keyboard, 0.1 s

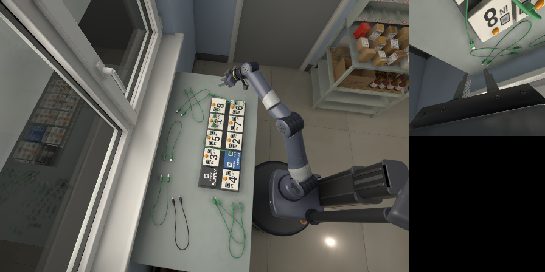R 96 987 748, -57 79 23, -41 -3 -91, 33. Base. Camera 1935, -1 93 38, 100 1 0

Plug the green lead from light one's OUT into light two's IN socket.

> a3 f24 w2 q1
